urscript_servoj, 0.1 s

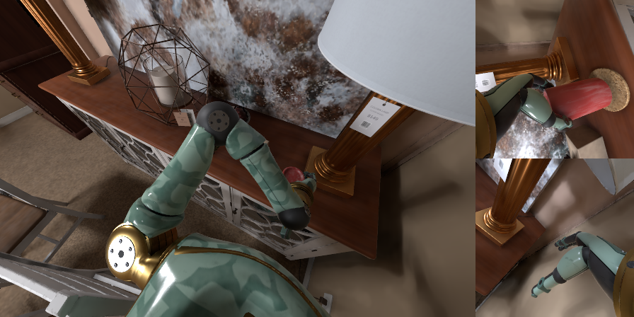R joints 152 -10 -62 86 -118 71 115, 408 -331 1212, 0 0 -100, 100 0 0, 81, tips 13 -10 103, 18 89 104, 3 90 105. L joints 121 -1 65 120 -125 -83 68, 393 -3 1035, 50 50 -70, -71 71 0, 59, tips 13 -5 105, 17 -76 105, 3 -76 105. Torso joints 740. Camera 121 33 1469, 50 28 -82, 49 -87 0
servoj([2.6596, -0.1760, -1.0847, 1.5075, -2.0568, 1.2337, 2.0001]) # right
rq_move(0) # right
set_thumb([0.013, -0.010, 0.103]) # right
set_index([0.018, 0.089, 0.104]) # right
set_middle([0.003, 0.090, 0.105]) # right
servoj([2.1058, -0.0235, 1.1387, 2.0873, -2.1760, -1.4426, 1.1949]) # left
rq_move(69) # left
set_thumb([0.013, -0.005, 0.105]) # left
set_index([0.017, -0.076, 0.105]) # left
set_middle([0.003, -0.076, 0.105]) # left
set_torso([0.740])

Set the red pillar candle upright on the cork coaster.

servoj([2.6599, -0.1758, -1.0847, 1.5084, -2.0567, 1.2333, 1.9992]) # right
servoj([2.0783, -0.0493, 1.1104, 2.0948, -2.2078, -1.4533, 1.2395]) # left
rq_move(115) # left
set_thumb([0.013, -0.036, 0.100]) # left
set_index([0.017, -0.054, 0.103]) # left
set_middle([0.004, -0.065, 0.104]) # left
